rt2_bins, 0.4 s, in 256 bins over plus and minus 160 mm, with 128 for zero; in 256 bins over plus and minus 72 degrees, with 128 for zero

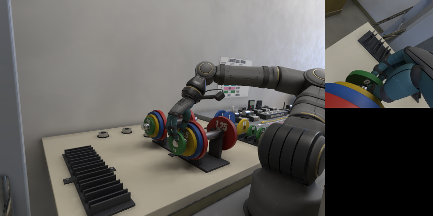R 329 81 123, 0 2 -100, 0 100 2, 8, tips 12 31 104, 20 51 105, 6 51 105. Base. Camera -88 439 301, 80 -57 -18, -57 -82 4

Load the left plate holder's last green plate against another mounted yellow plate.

0 128 130 133 128 128 128 206 128 125 129 128 129 128 128 129 128 128 128 128
